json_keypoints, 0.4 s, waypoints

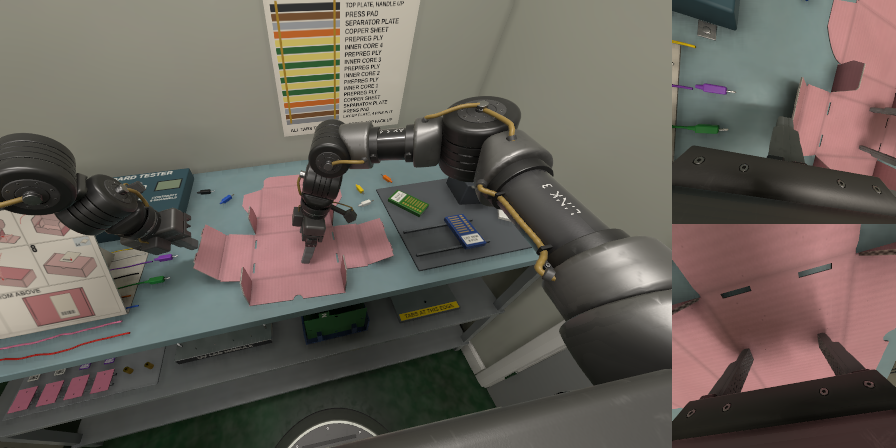R 552 -7 17, 1 26 -97, -100 4 0, 90. L 544 249 80, 32 -24 -92, -2 -97 24, 0. Base. Head -10 47. Camera 126 -14 538, 67 -12 -73, -17 -98 0
{"right": {"points": [550.7, -37.8, 132.7, 607.2, -8.7, 16.8, 496.8, -4.5, 16.7]}, "left": {"points": [505.1, 277.5, 190.2, 543.9, 239.5, 82.7, 544.3, 258.9, 77.9]}, "base": [0.0, 0.0, 0.000], "head": [-0.175, 0.820]}

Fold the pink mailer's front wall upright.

{"right": {"points": [551.1, -37.2, 122.7, 607.5, -8.0, 6.9, 497.1, -3.9, 6.8]}, "left": {"points": [494.8, 252.5, 210.8, 533.8, 203.9, 103.9, 514.6, 258.8, 88.9]}}
